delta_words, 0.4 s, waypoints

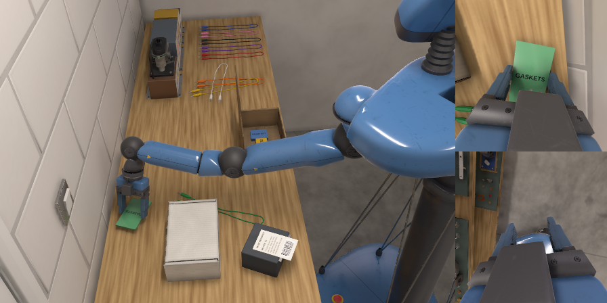R 472 1302 1495, -14 94 31, 91 0 41, 62. L -367 1164 1023, -11 93 -34, -95 0 31, 71. Base. Camera 2056, -3 67 74, 100 5 0

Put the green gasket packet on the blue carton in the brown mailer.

R right 1 up 102 L up 104 away 1 close 2 B500500500
